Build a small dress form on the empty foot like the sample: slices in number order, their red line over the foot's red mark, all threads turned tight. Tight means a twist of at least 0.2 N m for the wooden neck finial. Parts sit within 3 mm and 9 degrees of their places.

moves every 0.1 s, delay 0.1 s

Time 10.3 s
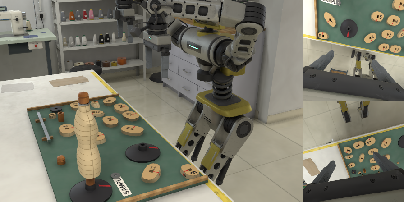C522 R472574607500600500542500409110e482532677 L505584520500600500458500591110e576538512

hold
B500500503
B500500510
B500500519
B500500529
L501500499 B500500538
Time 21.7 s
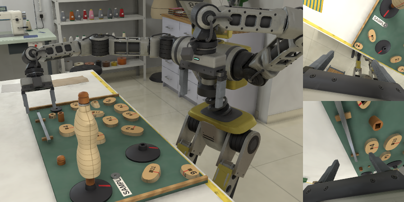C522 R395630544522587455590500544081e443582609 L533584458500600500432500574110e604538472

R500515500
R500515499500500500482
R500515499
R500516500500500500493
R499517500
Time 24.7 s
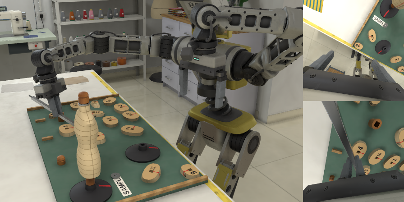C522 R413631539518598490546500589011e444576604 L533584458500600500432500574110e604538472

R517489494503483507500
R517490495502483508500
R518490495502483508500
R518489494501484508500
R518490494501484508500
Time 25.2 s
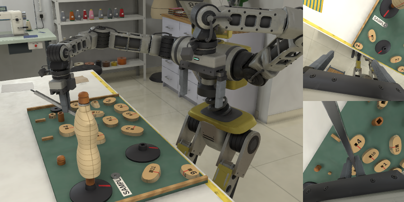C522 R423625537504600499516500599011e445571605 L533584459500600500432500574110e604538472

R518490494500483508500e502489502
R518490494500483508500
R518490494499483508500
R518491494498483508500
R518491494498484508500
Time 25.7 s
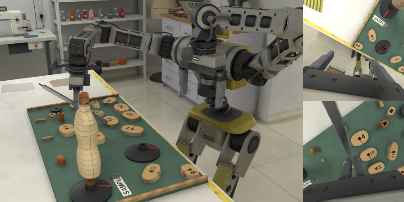C522 R433620533488599498484500599011e445566606 L534584458500600500432500574110e604538472

R519491494498484507500
R519491494497483507500
R519492494497483507500
R519492494496483507500
R519492493495484507500
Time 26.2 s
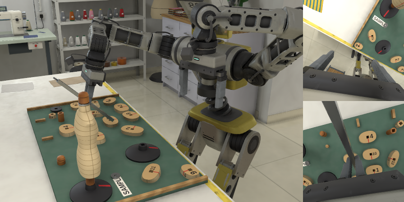C522 R443615530476596487453500588011e446563609 L533584459500600500432500574110e604538472

R519492494495484507500
R520492494495483506500
R520492494495483506500e502495505
R520493493494483506500
R520493493493483505500
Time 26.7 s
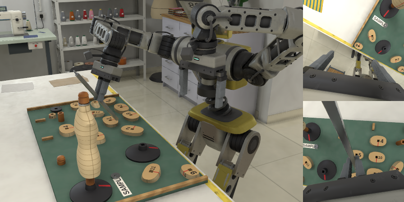C522 R454611527471591469428500569011e446562612 L533584458500600500432500574110e604538472

R520493494493484504500
R520494494493484504500
R520494494493483504500
R521494494492483504500
R521494494492483503500
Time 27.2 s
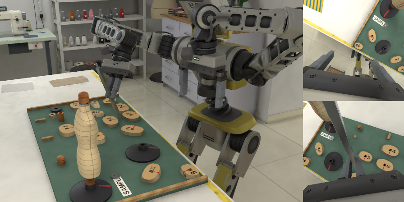C522 R465608524476583449410500543011e446563616 L533584458500600500432500574110e604538472

R520494494492483502500
R521495494492483502500e500504509
R521495494492484502500
R521495494491484501500
R521497495491483500500
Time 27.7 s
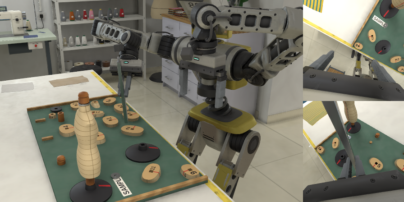C522 R477605521491572432401499512011e446566621 L533584459500600500432500574110e604538472

R521497495492483499500
R521497494492483499500
R521498494491483499500
R521498495491483498500
R520499495493484497500
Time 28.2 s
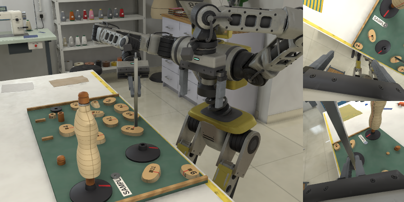C522 R488603518516560422402500480011e445572624 L534584458500600500432500574110e604538472

R518500495493485498500e499505498
R514501497494489498500
R509500498496493499500
hold
hold
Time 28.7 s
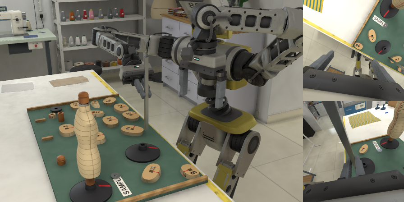C522 R497603516537550422410500457011e444575623 L533584458500600500432500574110e604538472

R501500500
hold
hold
R498502492
R496504483
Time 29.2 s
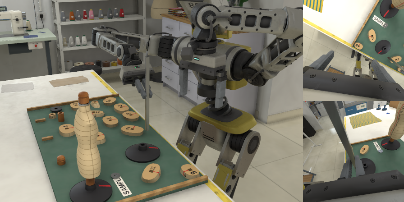C522 R497603516537550422410500457011e444575623 L533584458500600500432500574110e604538472

R494506474
R492507469
R493507474
R495506483500500500500
R497507492
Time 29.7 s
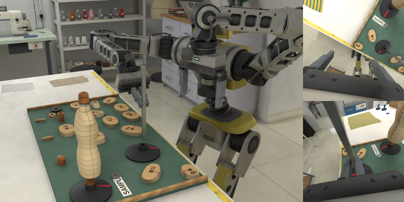C522 R495607502538550422410500457011e443577611 L533584458500600500432500574110e604538472

R499509497
R500508499
R500505500
R500503500
hold
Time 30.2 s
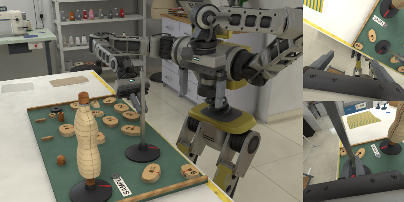C522 R494610500538550422410500457011e443579608 L533584458500600500432500574110e604538472

hold
hold
R500502500
R500505500
R500508501
R500510501e500501500
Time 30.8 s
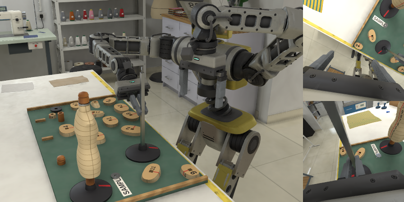C522 R494612500538550422410500457011e443580608 L533584458500600500432500574110e604538472

R500509500
R500506500
hold
R500501500500500500524
hold
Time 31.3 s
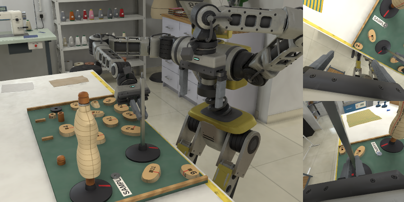C522 R494616500538550422410500457011e443581608 L533584458500600500432500574110e604538472

hold
hold
R500500501
R498498505
R496495510
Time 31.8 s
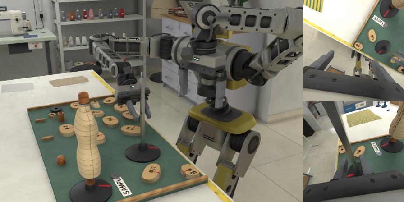C522 R494616500538550422410500457035e443581608 L533584458500600500432500574110e604538472

R491492518
R487491525
R481493530501503500500
R476497532501507500500
R469502533502511501500
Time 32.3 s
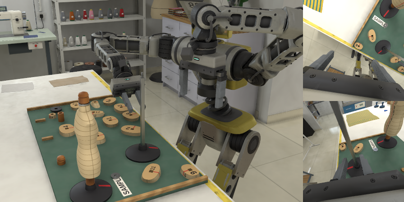C522 R488612511536550422409500458035e444580622 L533584458500600500432500574110e604538472

R464507533503515501500
R461510531503517501500
R459511530503517501503
R458511529503518500500
R458512528504518500500
